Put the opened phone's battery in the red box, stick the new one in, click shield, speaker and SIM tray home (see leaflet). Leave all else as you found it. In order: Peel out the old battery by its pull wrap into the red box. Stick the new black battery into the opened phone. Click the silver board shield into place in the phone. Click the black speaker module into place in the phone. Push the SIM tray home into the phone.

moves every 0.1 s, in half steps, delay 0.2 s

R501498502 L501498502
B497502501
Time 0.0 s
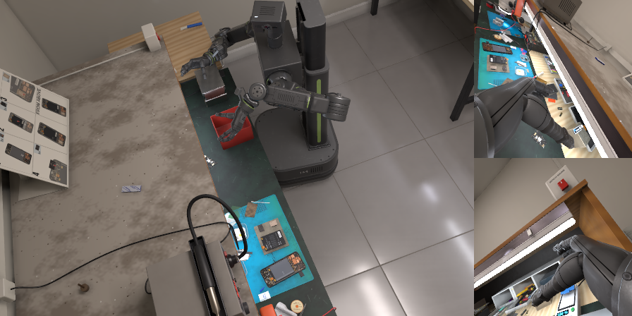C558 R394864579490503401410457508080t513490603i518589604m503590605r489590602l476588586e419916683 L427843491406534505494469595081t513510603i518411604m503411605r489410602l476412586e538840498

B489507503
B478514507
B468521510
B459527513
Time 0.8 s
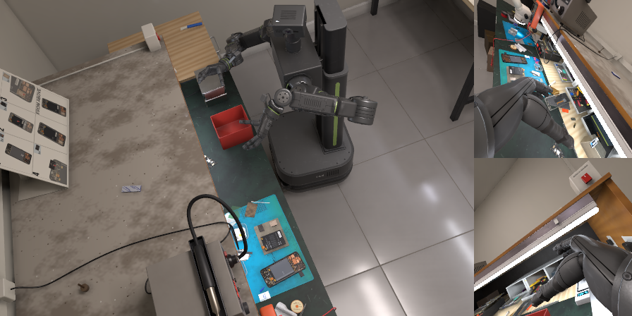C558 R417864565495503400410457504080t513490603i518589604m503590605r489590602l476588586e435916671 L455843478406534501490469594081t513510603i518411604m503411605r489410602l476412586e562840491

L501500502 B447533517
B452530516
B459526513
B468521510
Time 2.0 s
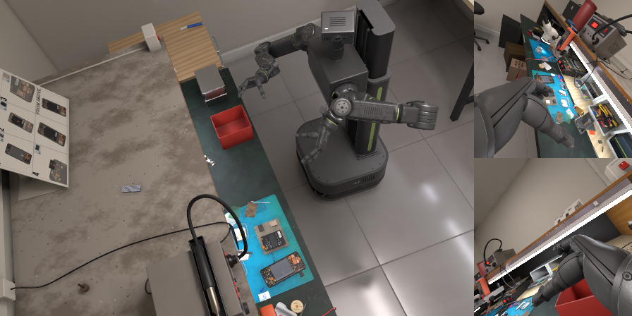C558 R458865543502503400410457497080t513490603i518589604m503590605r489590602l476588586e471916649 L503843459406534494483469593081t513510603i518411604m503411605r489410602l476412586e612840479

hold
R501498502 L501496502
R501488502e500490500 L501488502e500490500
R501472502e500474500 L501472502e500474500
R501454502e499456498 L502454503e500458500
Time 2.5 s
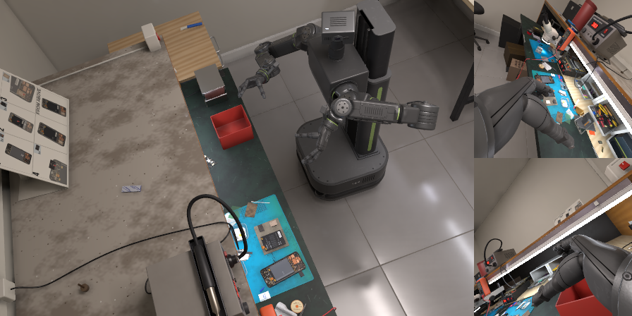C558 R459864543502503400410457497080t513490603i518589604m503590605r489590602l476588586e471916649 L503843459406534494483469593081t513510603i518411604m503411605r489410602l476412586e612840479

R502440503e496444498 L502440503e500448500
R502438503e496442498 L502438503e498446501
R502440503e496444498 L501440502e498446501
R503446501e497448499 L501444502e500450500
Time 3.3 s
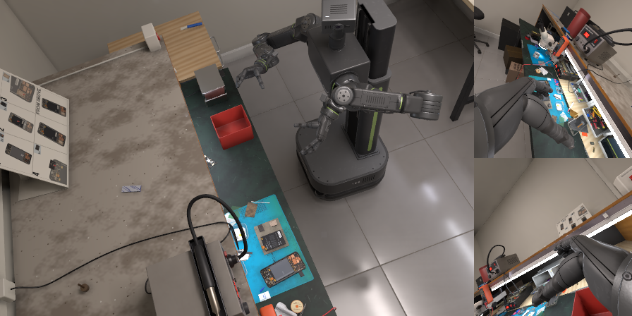C558 R459847542502503400410457497080t513490603i518589604m503590605r489590602l476588586e470900648 L503826459406534494483469593081t513510603i518411604m503411605r489410602l476412586e611825479

R502460503e508456504 L502460503e503452501
R502478503 L501478502
hold
hold
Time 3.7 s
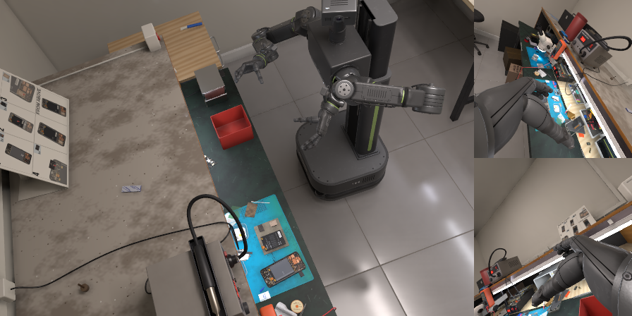C558 R459839543502503400410457497080t513490603i518589604m503590605r489590602l476588586e470892648 L503818459406534494483469593081t513510603i518411604m503411605r489410602l476412586e612816479

hold
hold
hold
B501502501
R501498502 B502507503
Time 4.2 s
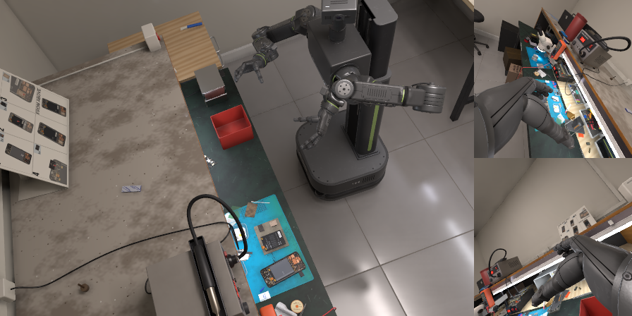C558 R459839543502503400410457497080t513490603i518589604m503590605r489590602l476588586e471890649 L503818459406534494483469593081t513510603i518411604m503411605r489410602l476412586e612815479

B503515507
B505524511
L504500495 B507533515
B509541518
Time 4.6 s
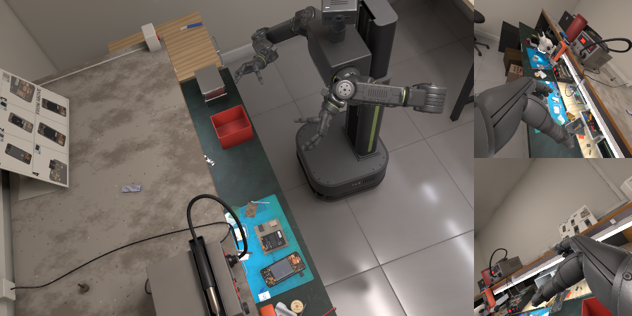C558 R459839540503502400410457496080t513490603i518589604m503590605r489590602l476588586e470890645 L504817456406534493482469593081t513510603i518411604m503411605r489410602l476412586e613815477

B510547521
B511553524
B512559526
B512564528
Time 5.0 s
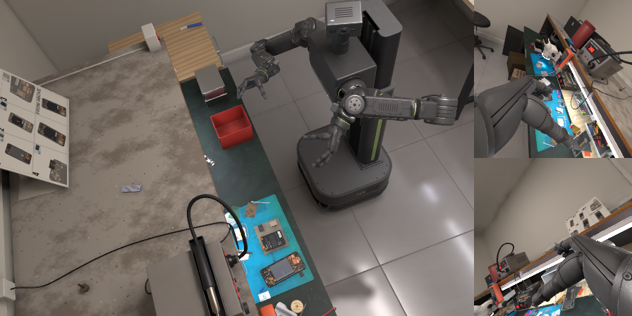C558 R462839517508503400410457491080t513490603i518589604m503590605r489590602l476588586e468890624 L511817437407534488477469592081t513510603i518411604m503411605r489410602l476412586e619815463

B513567530
B514569532
B514571532
B514572532
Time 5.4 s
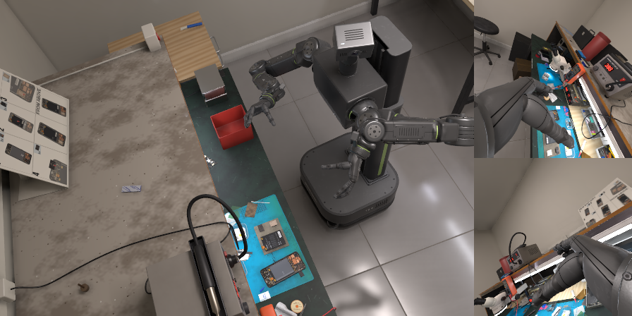C558 R470839483516503401411457484080t513490603i518589604m503590605r489590602l476588586e467890590 L525817406408534481470469590081t513510603i518411604m503411605r489410602l476412586e630815442

B514571532
B514570532
B513567530
B512564528
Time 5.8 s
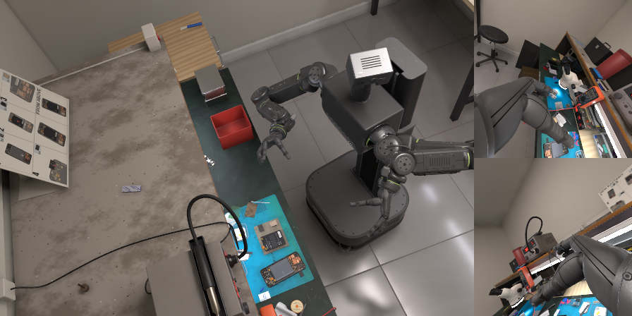C558 R482839444526503403413457476080t513490603i518589604m503590605r489590602l476588586e469890550 L544818373410534472461469587081t513510603i518411604m503411605r489410602l476412586e646815419

B512559526
B511554524
B510547522
B508540519
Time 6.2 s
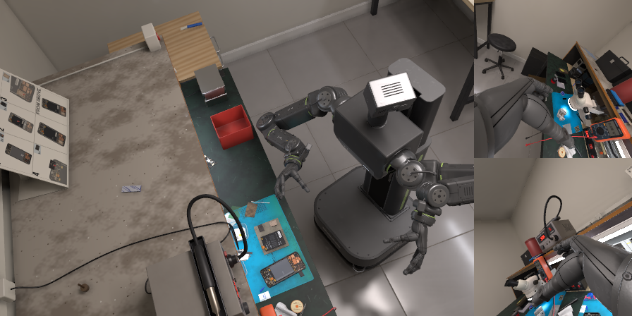C558 R496839410534503406416457469080t513490603i518589604m503590605r489590602l476588586e474890515 L564818345413534465454469583081t513510603i518411604m503411605r489410602l476412586e661815399

B507533515
B505525511
B504517507
B502508504
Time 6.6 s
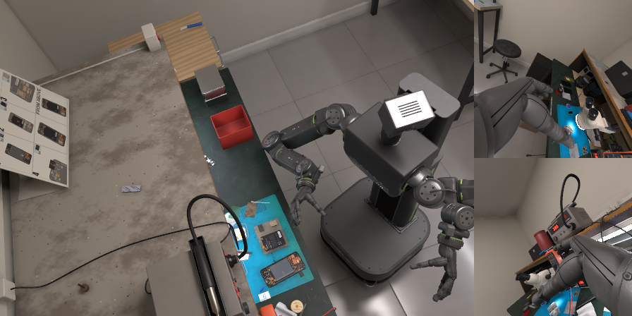C558 R507839389539503408417457464080t513490603i518589604m503590605r489590602l476588586e479890493 L579818327415534460450469581081t513510603i518411604m503411605r489410602l476412586e672815387

hold
hold
hold
hold
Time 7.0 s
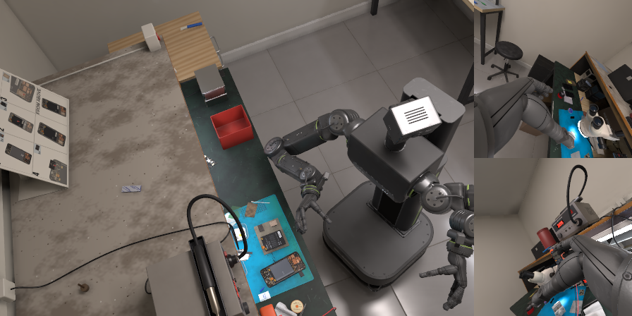C558 R509839384540503408418457463080t513490603i518589604m503590605r489590602l476588586e480890487 L582818323415534459449469580081t513510603i518411604m503411605r489410602l476412586e675815384

hold
Lt508496501i500497499m500499500
Lt533475500i501490495m500490498r500496499l500499500
Lt549449488i503477486m500482496r498486494l498496498
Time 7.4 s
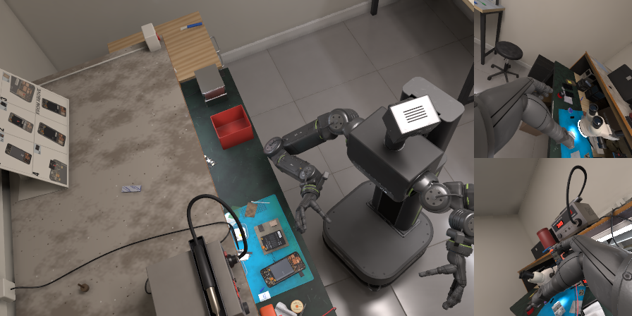C558 R509839384540503408418457463080t513490603i518589604m503590605r489590602l476588586e480890487 L582818323415534459448469580081t513510603i518411604m503411605r489410602l476412586e675815384

Lt541429471i504473480m500467485r497480490l494490493
Lt506425460r497478487l491486488
Lt486447469i502489490m500481486r498486490
Lt485475485r499493494l495493492
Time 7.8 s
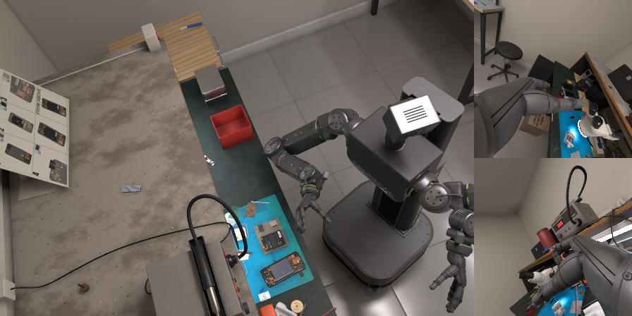C558 R509839384540503408418457463080t513490603i518589604m503590605r489590602l476588586e480890487 L582817323415534459448469580062t563466594i520392594m503391601r488397597l475409584e675815384

Lt491494498i499503502m500499499
Lt496507506i494524517m500521513r500510507l500503502
Lt492518510i492552523m500566514r502546514l503524513
Lt484530508i494567515m501585483r505576493l510556505
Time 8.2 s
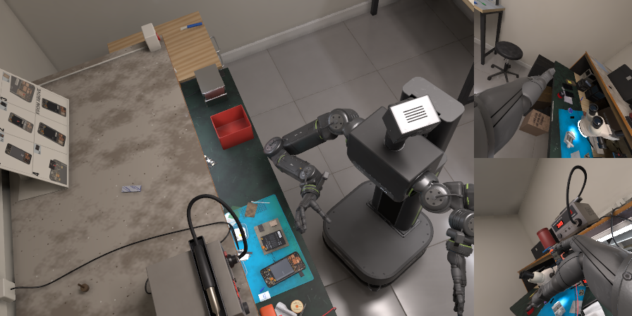C558 R509839384540503408418457463080t513490603i518589604m503590605r489590602l476588586e480890487 L582817323415534459448469580025t552416564i522383586m503373588r486383587l467399574e675815384

Lt474537499i498554504m502565460r505569461l513563479
Lt476531494r500538459l509543463
Lt484518495r500509475l505514470
Lt493509498r501501494l503501489
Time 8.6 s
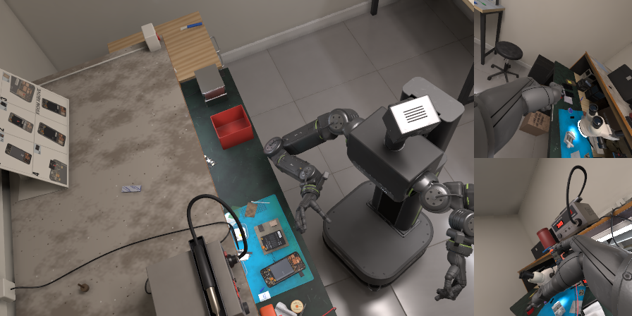C558 R509839384540503408418457463080t513490603i518589604m503590605r489590602l476588586e480890487 L582817323415534459448469580000t535442573i513448607m504459581r491458584l475453581e675815384

Lt498502499i500503499r501500495l501500496
L496502505502502503500t499501499
L478512507512508511500t498501499
L449528514528518525500i500501500e493510464
